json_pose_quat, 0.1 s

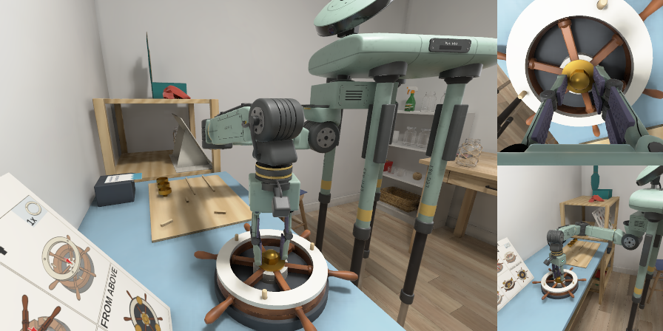R 485 403 869, 0 0 -100, 100 -7 0, 37. Base. Camera 577 770 1144, -13 -95 -28, -99 13 0
{"arm": {"position": [0.485, 0.403, 0.869], "rotation": [0.002, 0.732, 0.681, 0.000], "gripper": 0.037}, "base": [0.000, 0.000, 0.000]}

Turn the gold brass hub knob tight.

{"arm": {"position": [0.485, 0.403, 0.868], "gripper": 0.019}}
